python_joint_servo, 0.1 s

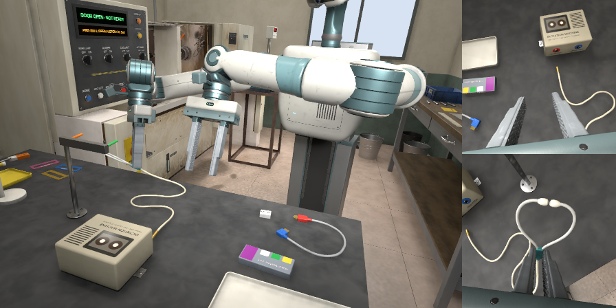R joints 59 62 -47 115 -103 94 78, 585 -368 87, 25 12 -96, -51 -83 -24, 13. L joints 94 -1 -87 95 -110 99 105, 605 -121 147, 41 8 -91, 19 -98 0, 51. Torso joints 666. Base. Camera 1135 270 442, -80 -47 -36, -52 85 5
right.servo_j([1.022, 1.080, -0.825, 2.005, -1.801, 1.633, 1.361])
right.gripper.move(0.013)
left.servo_j([1.648, -0.019, -1.519, 1.652, -1.914, 1.733, 1.828])
left.gripper.move(0.051)
torso.move(0.666)
base.move(0.000, 0.000, 0.000)

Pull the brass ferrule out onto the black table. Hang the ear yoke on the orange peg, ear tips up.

right.servo_j([0.996, 1.134, -0.814, 2.061, -1.888, 1.537, 1.232])
right.gripper.move(0.000)
left.servo_j([1.648, -0.019, -1.518, 1.650, -1.910, 1.733, 1.826])
